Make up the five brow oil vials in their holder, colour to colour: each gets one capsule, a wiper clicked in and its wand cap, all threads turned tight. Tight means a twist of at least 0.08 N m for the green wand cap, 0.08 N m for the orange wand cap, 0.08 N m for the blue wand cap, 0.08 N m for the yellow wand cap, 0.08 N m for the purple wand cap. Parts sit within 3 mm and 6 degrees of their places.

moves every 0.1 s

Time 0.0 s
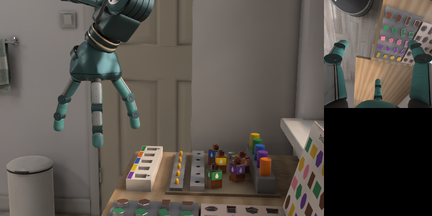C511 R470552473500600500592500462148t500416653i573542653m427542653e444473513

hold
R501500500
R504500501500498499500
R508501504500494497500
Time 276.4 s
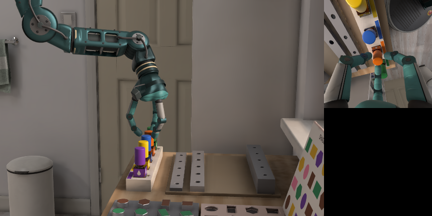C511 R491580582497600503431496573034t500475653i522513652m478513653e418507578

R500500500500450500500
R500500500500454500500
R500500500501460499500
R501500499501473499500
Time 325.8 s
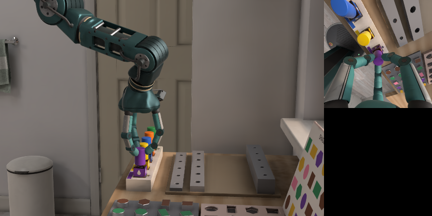C511 R487580538500600497532497405019t500483652i516509652m485509652e438496550

R500500500500552500500
R499501500499552500500
R499501500499552500500
R499500500500552499500
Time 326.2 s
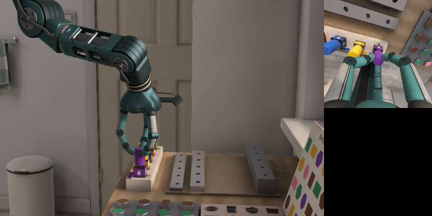C511 R487580538497600497455496411019t500483652i516509652m485509652e425503555

R499500500500552499500
R499500500499552500500
R500501500499551501500
R500501500499550500500
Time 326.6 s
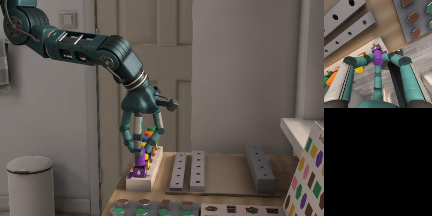C511 R487580538496600499405496468019t500483652i516509652m485509652e415508562

R500500500499545500500
R500500500499538500500
R500500500500524499500
Rt500518490i476486484m524487484
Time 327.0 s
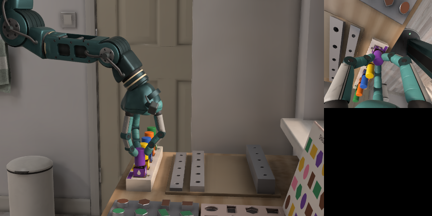C511 R487580538497600501402497522019t500483652i516509652m485509652e411509565

R500500500500502500500t500515492i479488487m521489487
Rm521489487
Rm521489487
Rt500514493i482489489m518491489
Rt500506497i492495496m508496496
